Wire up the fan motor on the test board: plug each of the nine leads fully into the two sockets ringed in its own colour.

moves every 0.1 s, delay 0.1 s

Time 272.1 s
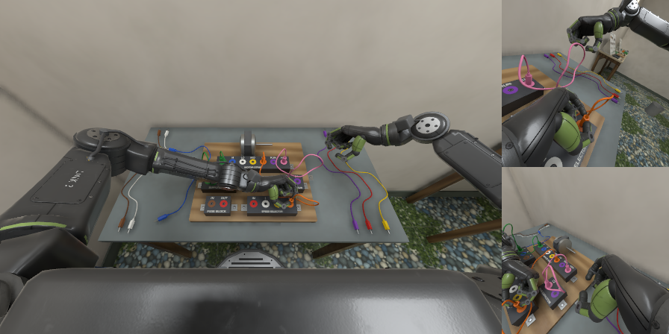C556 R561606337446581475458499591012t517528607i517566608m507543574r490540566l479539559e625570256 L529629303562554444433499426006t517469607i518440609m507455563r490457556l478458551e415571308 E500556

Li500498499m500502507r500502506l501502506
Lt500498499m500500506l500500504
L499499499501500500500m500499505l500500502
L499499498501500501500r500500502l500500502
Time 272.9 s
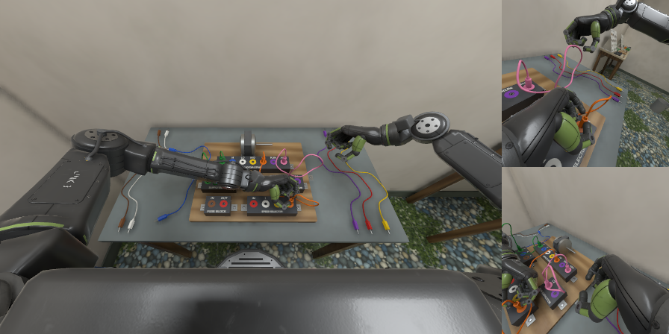C556 R561606337446581475458499591012t517528607i517566608m507543574r490540566l479539559e625570256 L529627303559561447433499426009t517470607i518436608m507456574r490459564l478460558e414571308 E500556

L500494498504500503500
Lr500501501l501501501
hold
hold
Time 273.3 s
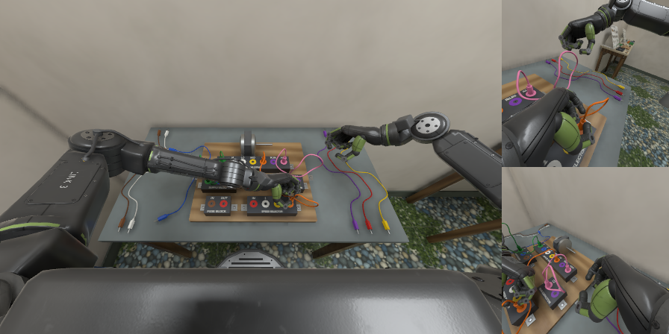C556 R561606337446581475458499591012t517528607i517566608m507543574r490540566l479539559e625570256 L529625303555567451433501425009t517470607i518436608m507456574r490459566l478460559e414571308 E500556

hold
hold
Lt500495500i500505500
hold
Li501505500
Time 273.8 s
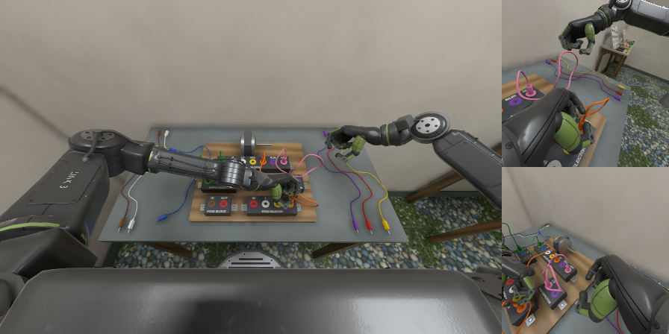C556 R560606337446581475458499591012t517528607i517566608m507543574r490540566l479539559e625570256 L529625303556567451433501425006t517468607i518438608m507456574r490460566l479461560e414571308 E500556

Li501505500
Li501505500
Lt500499500i500505500
Lt500498500i500505500
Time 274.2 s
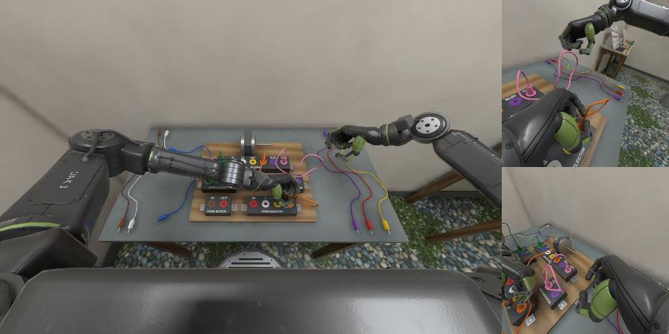C556 R560606337446581475458499591012t517528607i517566608m507543574r490540566l479539559e625570256 L529625303556567451433501425000t517465607i519444608m507456574r490460566l479461560e414571308 E500556

Lt500497500i500505499
Lt500497500i501505499
Lt500495499i501505498
Lt500500499i500501499
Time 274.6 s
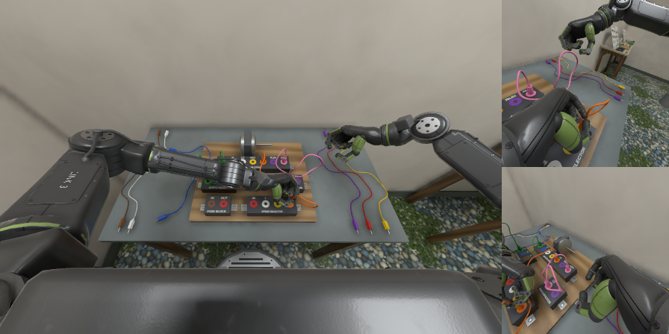C556 R561606337446581475458499591012t517528607i517566608m507543574r490540566l479539559e625570256 L529625303556567451433501425000t518463607i519447609m507456574r490460566l479461560e414571308 E500556

Lt501492495i502508495m500500499r500500499l500500499
Lt502486492i503513491m500500497r500500497l500500497
Li502513491
Lt501488494i500511493m500500497r500500497l501500497
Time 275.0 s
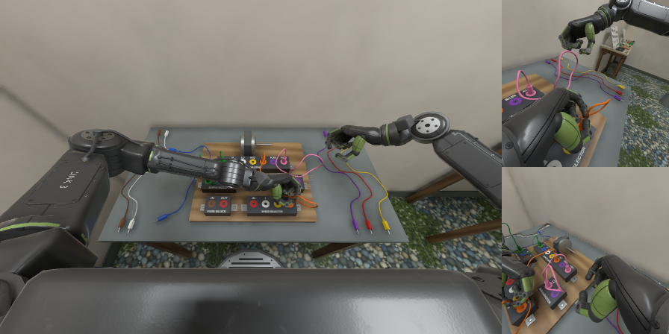C556 R561606337446581475458499591012t517528607i517566608m507543574r490540566l479539559e625570256 L529625303555567451433500425000t518463606i521448608m507456572r490460564l479461558e414571308 E500556

Lt501491495i502509494m500500497r500500497l501499498
Lt501490495i502510494m500500497l501499498
L499500499t501489494m500500497r500500497l500500498
L499501499i502511493m500500497l500500498
L499503499t501488494i502512493m500500497r499499498
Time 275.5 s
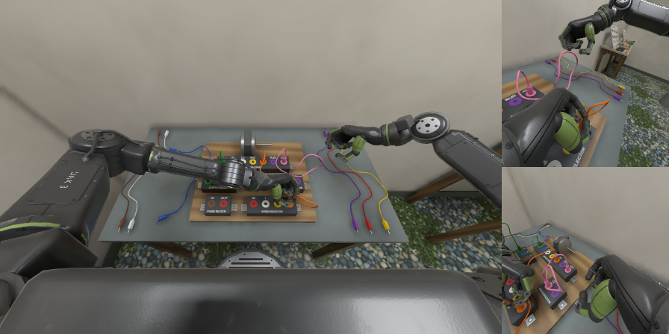C556 R560606337446581475458499591012t517528607i517566608m507543574r490540566l479539559e625570256 L529625303556567451433501425000t518463606i519448608m507456568r491460561l479460555e414571308 E500556

L499505499t501487493i502512492m500500497r499499498l500499498
L499507499i502513492m500499498
L499509499t501486493r500499499l500499499
L498509500t502486493i503513492m500500501r500498500
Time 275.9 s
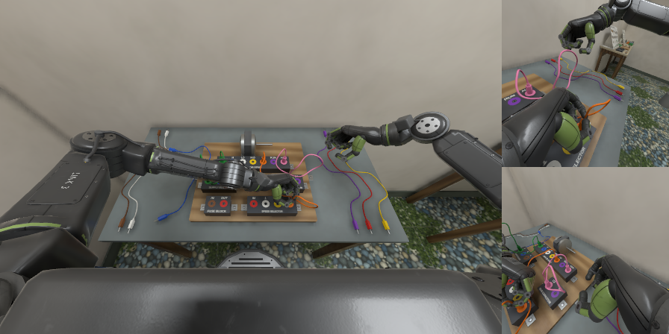C556 R561606337446581475458499591012t517528607i517566608m507543574r490540566l479539559e625570257 L530626303556567451433501426000t518462606i519448607m507456564r490459558l479459552e414572308 E500556

L498509500t502485492i503514491l500500501
L498510500r500499501
L498512499t502484492i503515491m500500501
L498513499
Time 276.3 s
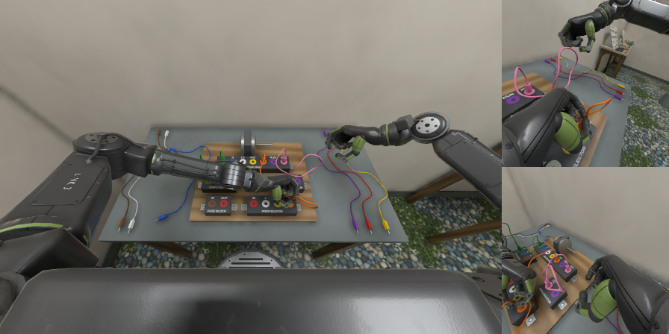C556 R561606337446581475458499591012t517528607i517566608m507543574r490540566l479539559e625570257 L530627303556567451433502426000t518462605i519448606m507456565r490458558l478459553e414573308 E500556

L497515500t501483492
L497517500i503516491
L499499500500500500500t501482492
L498499500499499501500
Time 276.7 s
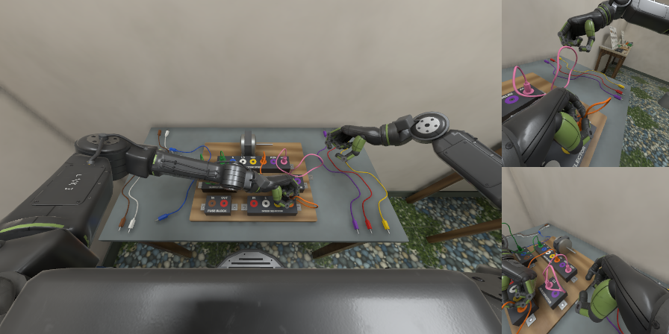C556 R561606337446581475458499591012t517528607i517566608m507543574r490540566l479539559e625570257 L531628303556566451433502426000t519462603i520449605m507456566r490458559l478459553e415574308 E500556

Lt502481490i504517489
L498502499500500500500i504518488r500500499
Lt502480488
L499503499i504518487m500500499
